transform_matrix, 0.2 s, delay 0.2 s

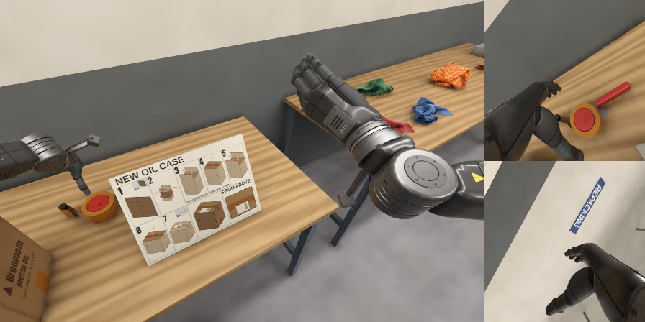R 469 -160 1296, 95 -29 7, 27 93 26, 96, tips 15 -12 123, 21 106 124, 4 106 126, -13 106 122, -28 104 102. L 546 501 953, 0 0 -100, -80 -60 0, 96, tips 15 22 117, 21 -116 118, 4 -117 119, -13 -118 115, -28 -113 96. Base. Head 0 43. Camera 74 1 1482, 72 0 -69, 0 -100 0
right matrix: 0.138 0.266 0.954 0.469 0.230 0.928 -0.292 -0.160 -0.963 0.260 0.067 1.296; gripper: 0.096; thumb: 0.015 -0.012 0.123; index: 0.021 0.106 0.124; middle: 0.004 0.106 0.126; ring: -0.013 0.106 0.122; little: -0.028 0.104 0.102
left matrix: 0.601 -0.800 -0.001 0.546 -0.800 -0.601 -0.004 0.501 0.002 0.003 -1.000 0.953; gripper: 0.096; thumb: 0.015 0.022 0.117; index: 0.021 -0.116 0.118; middle: 0.004 -0.117 0.119; ring: -0.013 -0.118 0.115; little: -0.028 -0.113 0.096
base: 0.000 0.000 0.000
head: -0.001 0.759

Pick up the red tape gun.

right matrix: 0.139 0.266 0.954 0.470 0.230 0.928 -0.292 -0.161 -0.963 0.260 0.067 1.296; index: 0.022 0.105 0.124; middle: 0.004 0.106 0.125
left matrix: 0.606 -0.795 0.006 0.559 -0.795 -0.606 0.001 0.511 0.003 -0.005 -1.000 0.860; index: 0.021 -0.117 0.118; middle: 0.004 -0.116 0.119; little: -0.028 -0.114 0.095
head: -0.004 0.759
